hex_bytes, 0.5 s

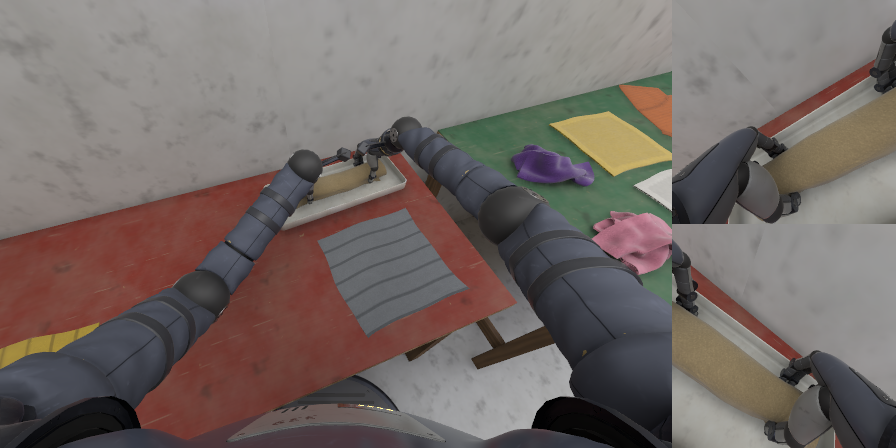R 87 579 613, -7 100 -4, -47 0 89, 45, tips 15 11 124, 24 71 125, 6 71 125, -10 43 56, -22 42 51. L -87 579 525, 6 100 3, 46 0 -89, 50, tips 14 -18 124, 22 -87 129, 7 -77 126, -10 -43 56, -22 -42 51. Base. Head 0 54. Camera 1407, 0 81 58, 100 0 0

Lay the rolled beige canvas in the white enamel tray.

7FA804813800800800B098008008008008008008008008008008008008008008007FD7FA80F800800800A4B800800800800800800800800800800800800800800800800800800800800
